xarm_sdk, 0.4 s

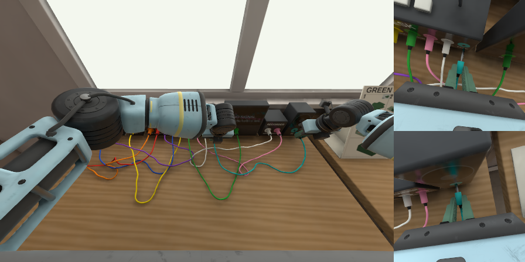R 595 -466 59, 40 0 -92, 0 -100 0, 13. L 579 -76 59, 42 0 -91, 0 -100 0, 13. Base. Head 0 46. Camera 192 0 502, 70 0 -72, 0 -100 0
right.set_servo_cartesian([594.7, -466.0, 58.8, -179.8, -23.5, -0.3])
right.set_gripper_position(101)
left.set_servo_cartesian([578.9, -75.6, 58.6, -179.8, -25.0, -0.3])
left.set_gripper_position(101)
base.move(0.0, 0.0, 0.0)
head.move(0.0, 45.7)

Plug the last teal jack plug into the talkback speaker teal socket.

right.set_servo_cartesian([606.4, -466.2, 58.8, -179.7, -23.2, -0.1])
right.set_gripper_position(0)
left.set_servo_cartesian([578.4, -75.4, 58.7, -179.8, -25.0, -0.3])
left.set_gripper_position(1)
base.move(-0.1, 0.0, 0.0)
head.move(0.0, 45.6)
